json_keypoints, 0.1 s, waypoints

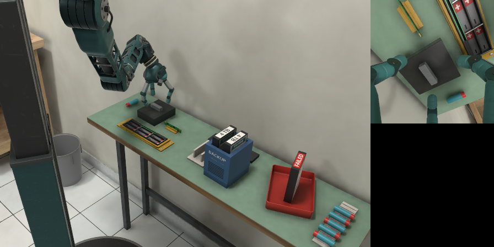R 355 349 110, 1 -1 -100, -85 53 -1, 89, tips 0 -53 152, 45 26 152, -46 26 152. Base. Camera -1 -1007 927, 28 78 -56, 95 -32 3
{"arm": {"points": [354.6, 350.9, 229.7, 401.4, 320.2, 110.4, 309.4, 378.2, 109.0], "thumb": [0.0, -53.1, 152.3], "index": [45.3, 26.1, 152.2], "middle": [-45.7, 26.4, 152.4]}, "base": [0.0, 0.0, 0.000]}

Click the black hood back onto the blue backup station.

{"arm": {"points": [346.1, 371.5, 222.9, 393.1, 342.6, 103.0, 300.0, 400.8, 102.8], "thumb": [0.0, -52.9, 152.3], "index": [45.3, 26.8, 152.2], "middle": [-46.2, 26.3, 152.4]}, "base": [0.9, 0.0, 0.000]}
